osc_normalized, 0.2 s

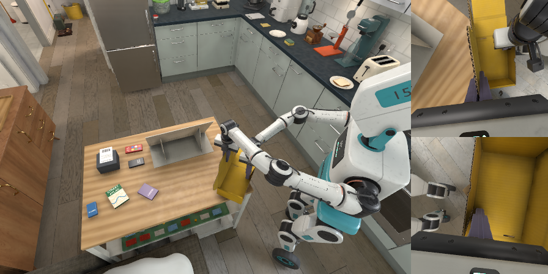R 471 94 787, -14 20 -97, 99 7 -12, 0. L 608 161 965, -6 -1 -100, -100 -6 6, 3. Base. Camera 410 791 1913, 30 -57 -76, -87 -49 2

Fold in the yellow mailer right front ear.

[0.064, 0.110, 0.056, 0.059, -0.118, -0.014, 1.00, 0.000, 0.000, 0.000, 0.000, 0.000, 0.000, 1.00, 0.000, 0.000, 0.000]
